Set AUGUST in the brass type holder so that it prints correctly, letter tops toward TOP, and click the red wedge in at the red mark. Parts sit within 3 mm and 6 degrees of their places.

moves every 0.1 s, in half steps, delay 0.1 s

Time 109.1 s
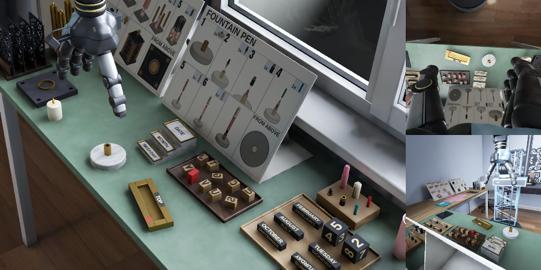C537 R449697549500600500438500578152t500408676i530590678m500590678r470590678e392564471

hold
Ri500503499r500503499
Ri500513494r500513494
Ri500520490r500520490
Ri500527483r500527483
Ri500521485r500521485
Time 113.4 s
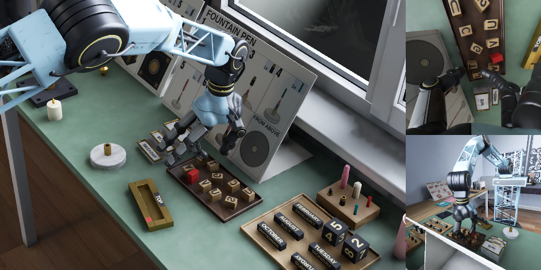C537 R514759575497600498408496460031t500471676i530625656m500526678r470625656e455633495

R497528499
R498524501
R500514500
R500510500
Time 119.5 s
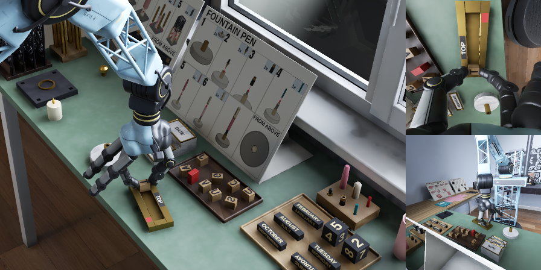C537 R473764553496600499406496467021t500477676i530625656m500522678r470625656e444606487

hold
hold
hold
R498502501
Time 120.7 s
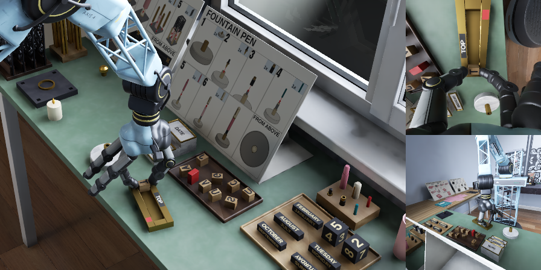C537 R473765554496600499406496467023t500476676i530625656m500522679r470625656e443607488

Rm500497499
Rt500501500m500501500
Rt500500501m500502500
hold
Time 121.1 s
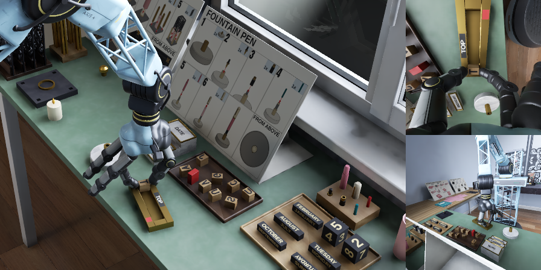C537 R473765554496600499406496467025t500475676i530625656m500523679r470625656e443607488

Rt500499500m500501500
Rt500498500m500502500
R500494500t500495500m500504500
R502482499m500504500
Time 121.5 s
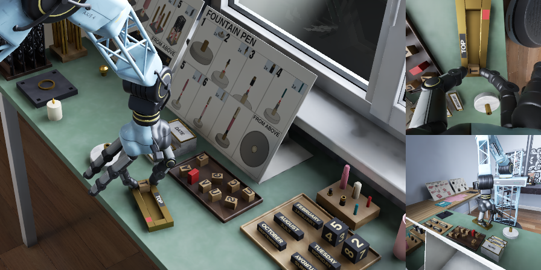C537 R473765554496600499406496467029t500473676i530625656m500526679r470625656e443606488

R506466500t500498500
R515454499m500500499
R531444498500506500500
R553438495500512500500
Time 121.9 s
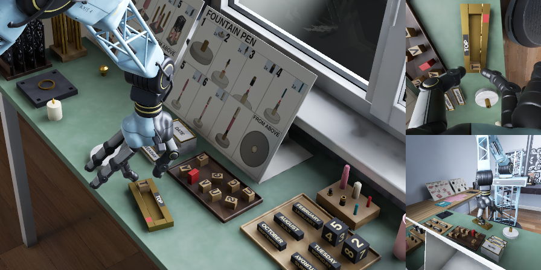C537 R476756554497600499405496468033t500471676i530625656m500527678r470625656e441602485

R576438488500520500500
R598446478500526500500
R615458471500532500500
R622474466500534500500
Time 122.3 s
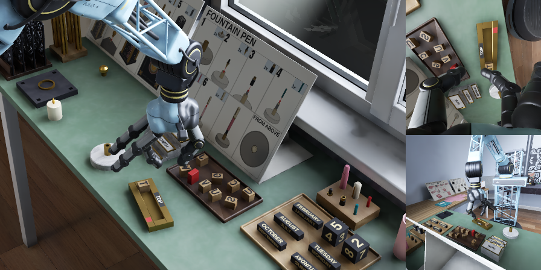C537 R494745550496600499401496485032t500471676i530625656m500527678r470625656e444602479

R618494467500532500500
R608512471500528500500
R589528477500520500500
R570540483499512498500
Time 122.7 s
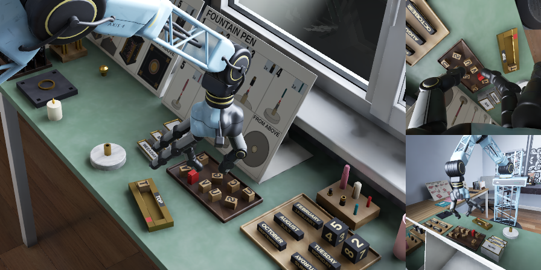C537 R516746544495600500400495504032t500471676i530625656m500527678r470625656e452612477

R549550490
R530556496
R516552499
R506538500
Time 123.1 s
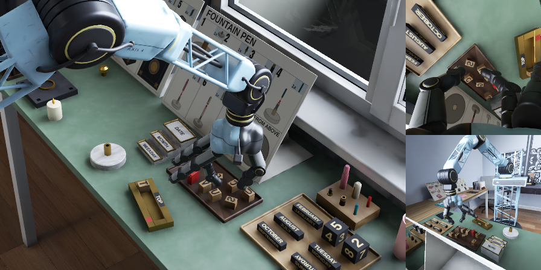C537 R524757543496600500400496506032t500471676i530625656m500527678r470625656e457621478

R502520499
hold
hold
hold
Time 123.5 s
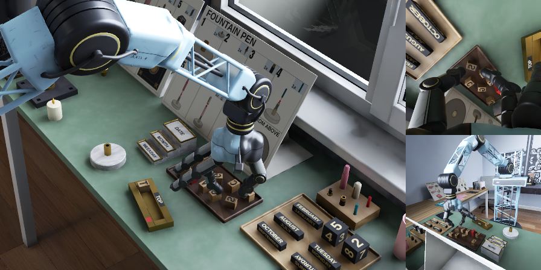C537 R524759543496600500400496506032t500471676i530625656m500527678r470625656e458623478

R500506500
R500514500
R500522500500498500500
R500524500
R500526500
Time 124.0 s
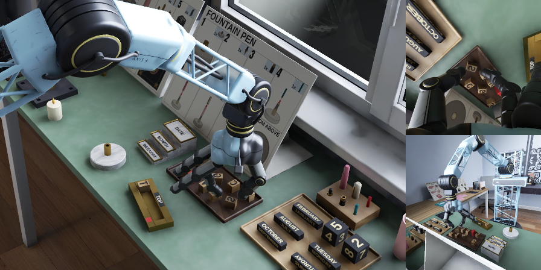C537 R524762543496600500400496505032t500471676i530625656m500527678r470625656e459625479

R500524500
R500516500
R500508500
hold
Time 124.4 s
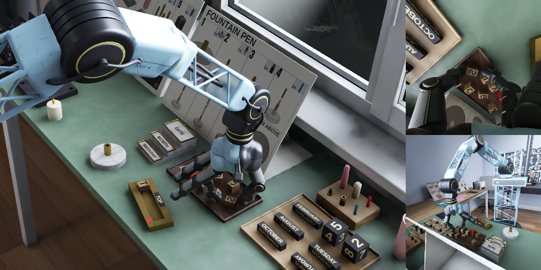C537 R524766543496600500400496505032t500471676i530625656m500527678r470625656e460627480

hold
R500500500
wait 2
Rt500506500m500494500
hold
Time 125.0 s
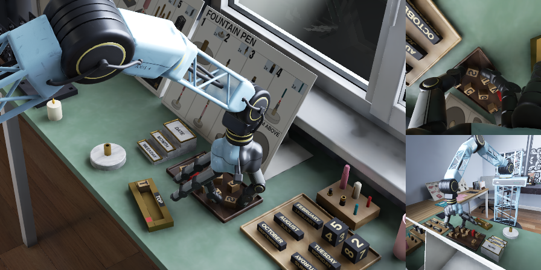C537 R524767543496600500400496505030t500472676i530625656m500526678r470625656e460627480

hold
Rm500497500
Rt500504500m500496500
Rt500505499m500494499
Rt500506498m500492498
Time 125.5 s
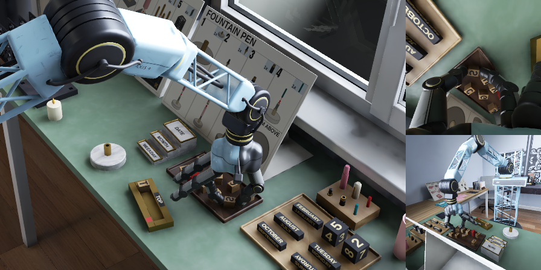C537 R524767543496600500400496505023t500476676i530625656m500522679r470625656e460627480

Rt500506497m500491497
Rt500507497m500489496
Rm500488495
hold
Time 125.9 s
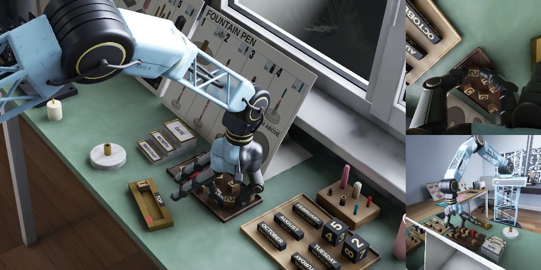C537 R524767543496600500400496505021t500477676i530625656m500522679r470625656e460627480

hold
hold
R498488501
R496474499
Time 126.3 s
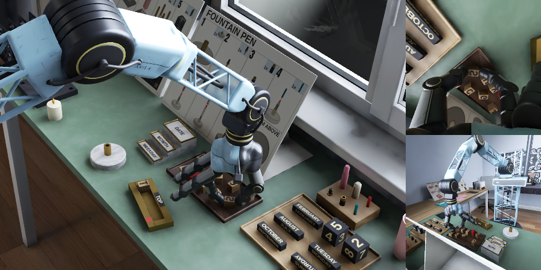C537 R524767543496600500400496505021t500477676i530625656m500522678r470625656e459627480

R489454499
R480444498
R472442497500496500500
R461448498501490502500
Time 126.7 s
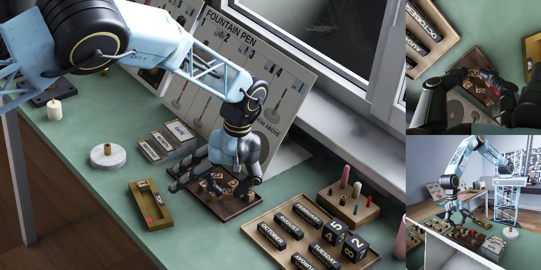C537 R521758543497600500400497505021t500477676i530625656m500521678r470625656e456618477

R441448500501476502500
R418446506501464502500
R396452511500454500500
R388466518498450501500
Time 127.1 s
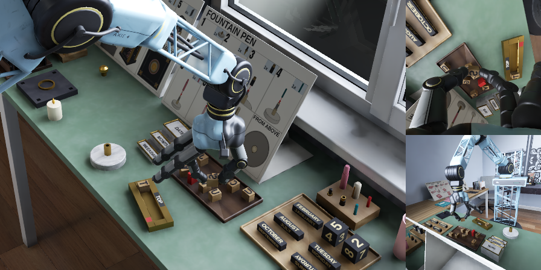C537 R508747543497600500401497486021t500477676i530625656m500521678r470625656e448606474

R394488518499454503500
R408502516499464503500
R428512511499476503500
R444516508500486500500
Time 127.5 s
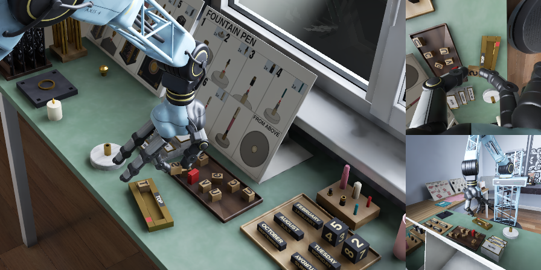C537 R488745546497600498409497458021t500477676i530625656m500521678r470625656e443599474

R449528506501492502500
R453542503
R461552502
R473554502e503518528
